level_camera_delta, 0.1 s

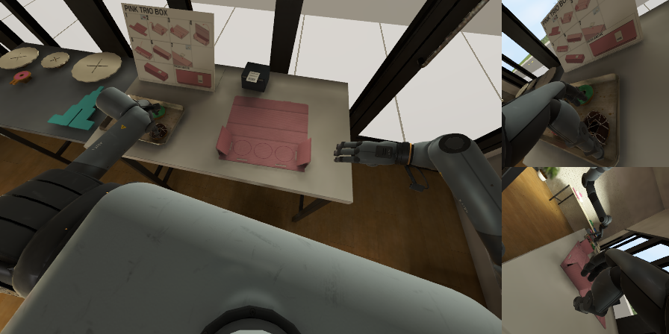R 326 513 280, -25 88 40, -95 -29 5, 42, tips 16 18 123, 26 76 125, 6 76 124, -15 76 121. L -389 536 461, -1 100 1, 36 1 -93, 91, tips 16 7 124, 28 -100 125, 6 -100 124, -17 -100 121. Base. Head 19 64. Camera 612, 0 90 44, 100 0 0

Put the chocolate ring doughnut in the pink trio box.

R500500500t500500500i500500500m500500500r500500500 L495501501500495500499t500499500i500500500m500501500r500499500 B500500500
